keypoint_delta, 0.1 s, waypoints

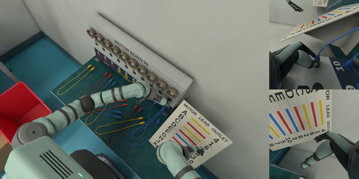R 279 790 65, 35 82 -45, 79 0 62, 81, tips 13 -10 103, 18 89 104, 3 90 105. L 216 890 376, 58 77 26, -71 31 63, 1, tips 14 -30 104, 13 -49 105, 6 -37 53. Base. Camera 1075, 3 89 45, 100 -4 0

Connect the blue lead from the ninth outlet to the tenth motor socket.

R500500500t500500500i500500500 L500500501504499497497501503t502480491i504521490m500500500 B500500500
